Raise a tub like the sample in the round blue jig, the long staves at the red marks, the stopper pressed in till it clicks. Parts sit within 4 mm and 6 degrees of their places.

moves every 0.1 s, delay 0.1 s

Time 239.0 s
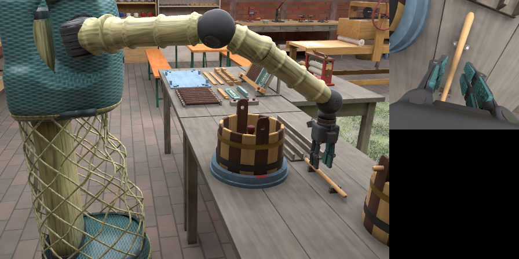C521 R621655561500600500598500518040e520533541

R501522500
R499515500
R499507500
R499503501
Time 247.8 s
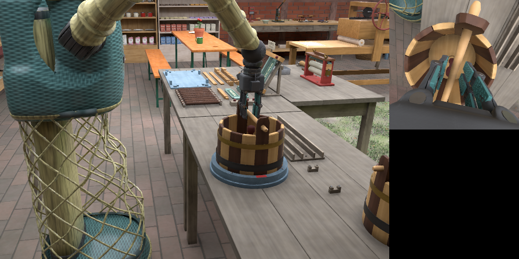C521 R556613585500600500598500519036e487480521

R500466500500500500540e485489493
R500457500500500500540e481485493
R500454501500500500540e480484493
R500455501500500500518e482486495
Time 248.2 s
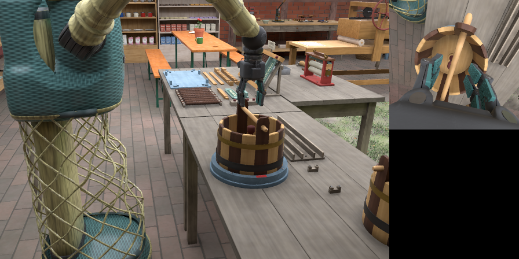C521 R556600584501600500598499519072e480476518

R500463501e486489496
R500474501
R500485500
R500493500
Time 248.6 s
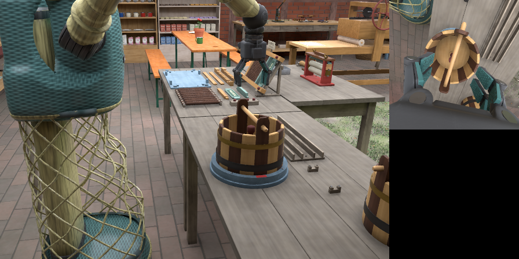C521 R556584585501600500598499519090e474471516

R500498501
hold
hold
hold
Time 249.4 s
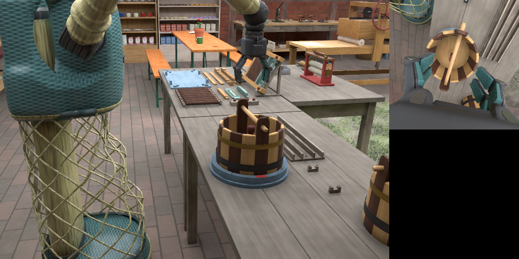C521 R556582585501600500598499519090e473470516

hold
hold
hold
hold
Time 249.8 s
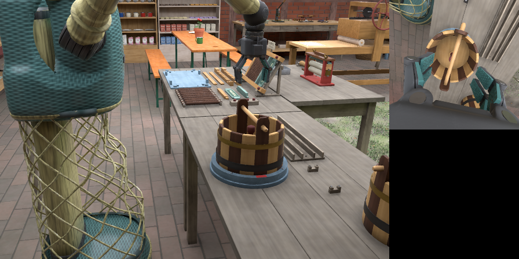C521 R556582585501600500598499519090e473470516

done
